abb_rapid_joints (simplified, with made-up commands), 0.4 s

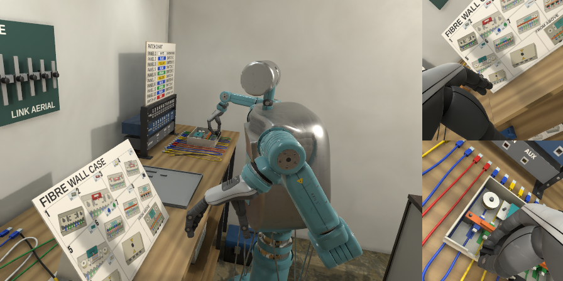R joints 106 116 -90 92 95 -75 -7, 280 -643 79, -29 16 -94, 92 -24 -32, 9, tips 15 35 124, 21 59 125, 4 59 125. L joints -25 55 92 120 89 -107 -5, 271 541 199, 0 0 -100, -100 0 0, 96, tips 15 12 123, 21 -106 124, 4 -106 125. Torso joints 211. Base. Camera 305 1091 574, 0 -95 -30, -100 -3 8
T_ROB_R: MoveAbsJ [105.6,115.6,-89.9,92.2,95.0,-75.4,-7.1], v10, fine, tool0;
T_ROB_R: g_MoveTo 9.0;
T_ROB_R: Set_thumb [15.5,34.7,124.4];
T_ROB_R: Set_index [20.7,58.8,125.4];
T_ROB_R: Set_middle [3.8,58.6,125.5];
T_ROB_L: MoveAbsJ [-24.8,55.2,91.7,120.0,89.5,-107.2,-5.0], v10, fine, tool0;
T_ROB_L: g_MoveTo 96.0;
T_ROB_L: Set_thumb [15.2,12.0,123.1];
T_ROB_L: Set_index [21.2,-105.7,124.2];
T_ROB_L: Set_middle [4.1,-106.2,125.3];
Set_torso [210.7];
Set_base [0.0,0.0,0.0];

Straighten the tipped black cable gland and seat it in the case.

T_ROB_R: MoveAbsJ [102.9,121.7,-89.4,109.9,78.8,-67.4,0.3], v200, fine, tool0;
T_ROB_R: g_MoveTo 0.0;
T_ROB_R: Set_thumb [16.2,48.0,120.0];
T_ROB_R: Set_index [20.4,51.2,122.7];
T_ROB_R: Set_middle [4.1,53.5,123.4];
Set_base [0.0,0.1,0.0];
